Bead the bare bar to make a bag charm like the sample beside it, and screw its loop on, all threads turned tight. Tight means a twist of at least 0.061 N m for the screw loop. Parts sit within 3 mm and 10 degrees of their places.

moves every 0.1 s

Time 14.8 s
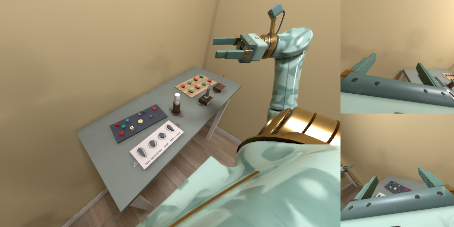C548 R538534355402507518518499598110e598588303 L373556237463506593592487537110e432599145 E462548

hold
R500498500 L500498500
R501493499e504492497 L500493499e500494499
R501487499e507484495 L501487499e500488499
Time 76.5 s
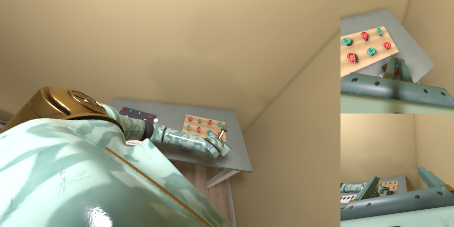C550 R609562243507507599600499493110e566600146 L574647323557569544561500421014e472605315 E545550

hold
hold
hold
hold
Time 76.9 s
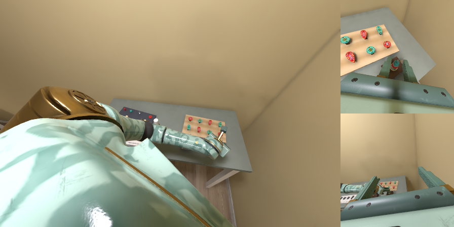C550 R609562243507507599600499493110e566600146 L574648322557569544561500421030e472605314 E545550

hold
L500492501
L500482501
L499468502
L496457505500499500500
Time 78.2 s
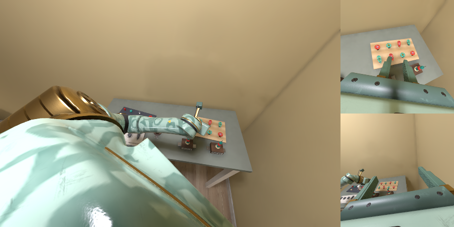C550 R609562243507507599600499493110e566600146 L539623338544569557579499439030e445601320 E545550

L444501524500487501500
L444500524500487500503
L444500523501488500500
L444501523501488501500
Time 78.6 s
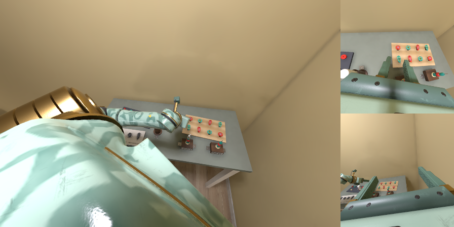C550 R609562243507507599600499493110e566600146 L515623348534569564589499454033e425590322 E545550

L443501523500487501500
L443501524500487501500e463454506
L444500523500488501500e468446509
L444500523500488500500
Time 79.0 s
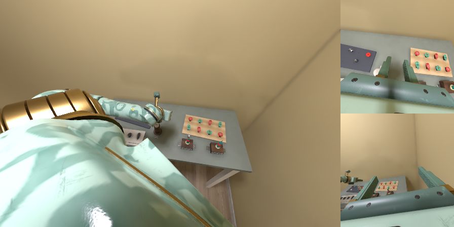C550 R609562243507507599600499493110e566600146 L491623358521569569596500470033e409570326 E545550

L444500523500488500500
L446501523500488501500
L447502523499488501500e527419528
L446505523499488501500e526442517
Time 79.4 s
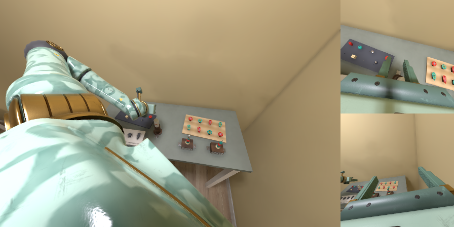C550 R609561243507507599600499493110e566600146 L469624368510570571599499487033e412535337 E545550

L448515521500488501500e509476505
L455529517500490501500
L470543511500493500500
L484552505
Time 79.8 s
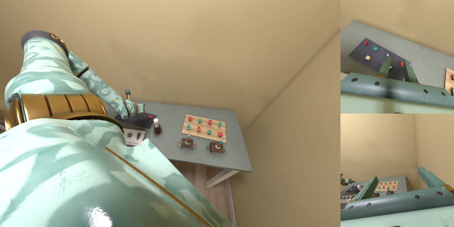C550 R609561243507507599600499493110e566600146 L451635375500570572600499501033e411537336 E545550

L493552501
L497549499
L500538498
L501525498
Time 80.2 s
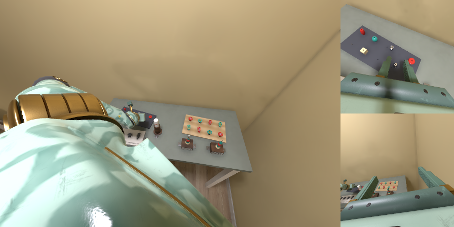C550 R609561243507507599600499493110e566600146 L449656376499570572600500502033e404562324 E545550

L502512499500500500500
hold
hold
hold
hold
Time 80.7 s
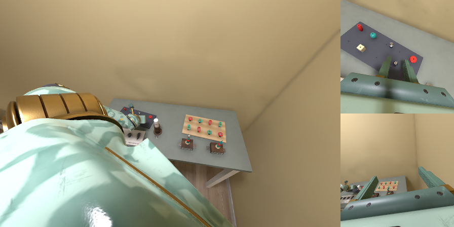C550 R609561243507507599600499493110e566600146 L449659376499570572600500502033e404566322 E545550

L499505503500500501500
L499511506
L500515506
L500515503
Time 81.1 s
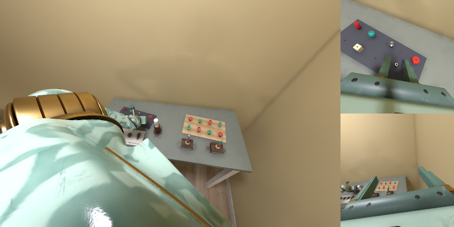C550 R609561243507507599600499493110e566600146 L449664378498570572600500502033e405570321 E545550

L499512501
L500508500
L500504500
hold
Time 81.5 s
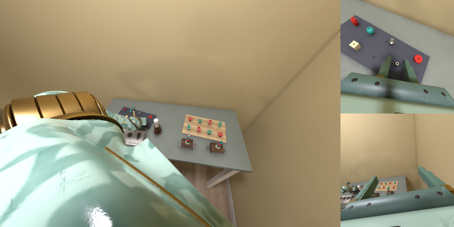C550 R609561243507507599600499493110e566600146 L449667378499570572600500502033e406574319 E545550

hold
L500499500501500500467
hold
L500500500500500500500
hold
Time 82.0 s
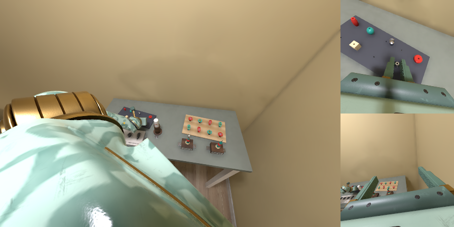C550 R609561243507507599600499493110e566600146 L449667378499569572600500502016e406574319 E545550

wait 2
L500494500
L500486500
L501475500
L504465498500501500500
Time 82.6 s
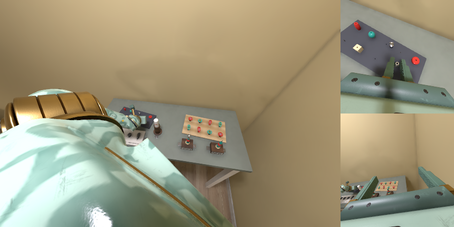C550 R609561243507507599600499493110e566600146 L449661378499569572600500501016e404569322 E545550

L510456497500504499500
L515451495500506500500
L519449493500507500500
L523450491500509500500
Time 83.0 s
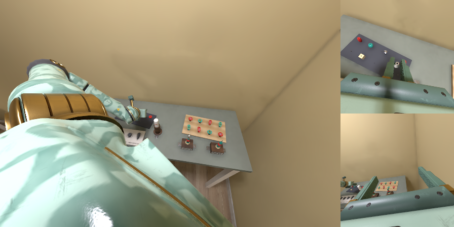C550 R609561243507507599600499493110e566600146 L455641376505569572600500494016e407546332 E545550

L529455489500511500500
L536461487500514500500
L542473483500517500500
L547485481500518500500
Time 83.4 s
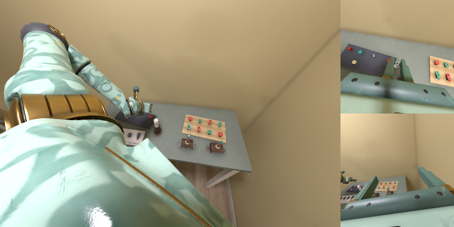C550 R609561243507507599600499493110e566600146 L469624370519569570596501474016e415530338 E545550

L549495480500518499500
L548499481500517499500
L548500481500516499500e472582464
L551499480500516499500e492579470
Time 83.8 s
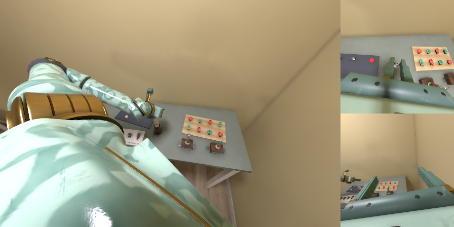C550 R610561243507507599600499493110e566600146 L493623360537570562586500449016e406562327 E545550

L557499478500516499500
L557500478500515499500
L556501478500513499500
L554501477500511499500
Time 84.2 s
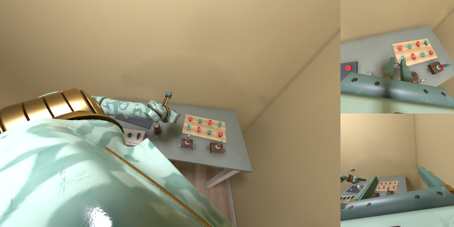C550 R609562243507507599600499493110e566600146 L513623352548569554575500434016e415580324 E545550

L553500477500510499500
L553499478499509500500
L553499479499507500500e551535492
L552500478500505500500
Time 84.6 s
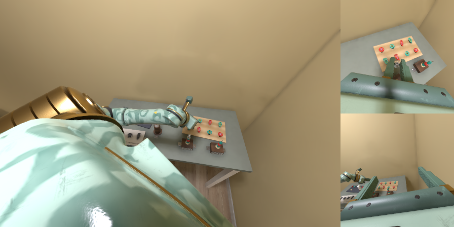C550 R609562243507507599600499493110e566600146 L536623343554570547566500425016e435596322 E545550

L551500478500504499500
L551501479500503499500
L549507479500502500500
L547514480500502500500
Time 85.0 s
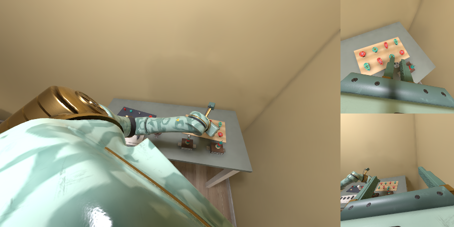C550 R609561243507507599600499493110e566600146 L558624334556570545562500422016e457605317 E545550

L542521482
L536526485
L525524489
L515517493
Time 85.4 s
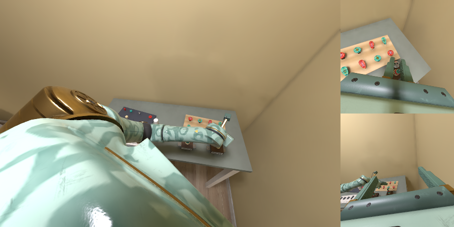C550 R609561243507507599600499493110e566600146 L574634327556570544561501421016e471607312 E545550

L507509497
L502503499
hold
hold
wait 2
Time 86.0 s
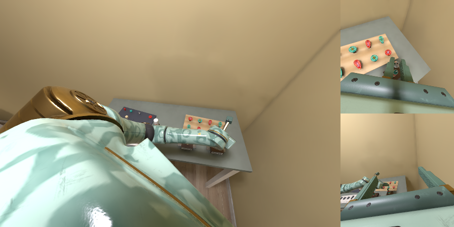C550 R609561243507507599600499493110e566600146 L576636326557569544561500421016e473607311 E545550

L497501497
L495502493
L494502491
L495501492
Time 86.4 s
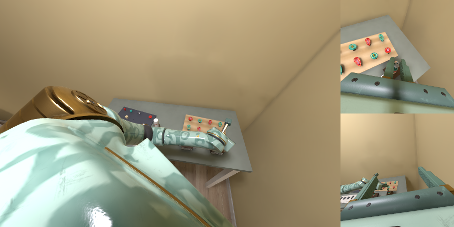C550 R609561243507507599600499493110e566600146 L574637324557569544562500421016e472608310 E545550

L497503495
L499503499
hold
hold
hold
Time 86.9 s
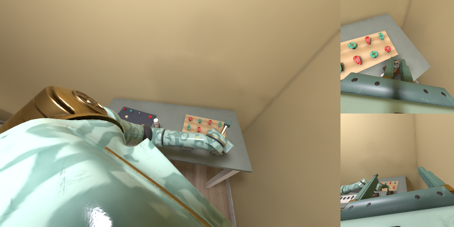C550 R609561243507507599600499493110e566600146 L574638323557570544562500421016e471608310 E545550

L500502499
L500505499
L500508499500501500500
L500510500
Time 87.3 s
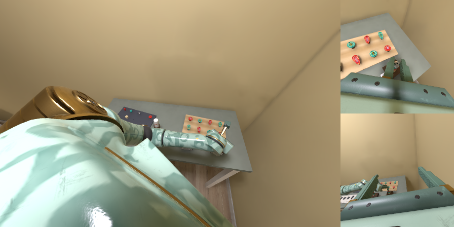C550 R609561243507507599600499493110e566600146 L574640323557570544561500421016e471608309 E545550

L500510500
L499509500500500500515
hold
hold
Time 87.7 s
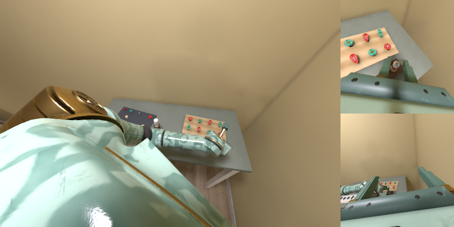C550 R609561243507507599600499493110e566600146 L574644323557569544561500421031e470608309 E545550

L500500500
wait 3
L500492501
L499484503500499500500e500501498
L491475508500497500500
